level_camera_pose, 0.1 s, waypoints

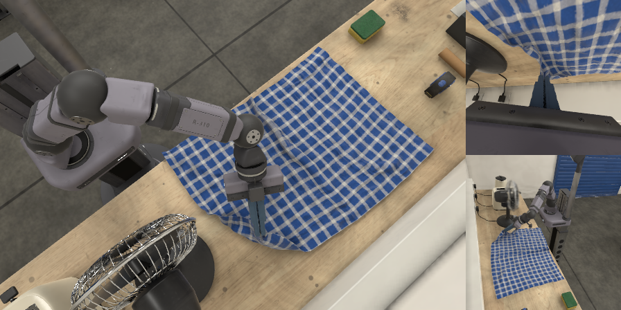R 63 842 33, 13 70 -70, 98 -1 18, 2. Camera 926, 0 97 26, 100 0 0
R516710258513570430598499518002

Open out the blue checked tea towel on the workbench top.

R513708248508569428599500511000
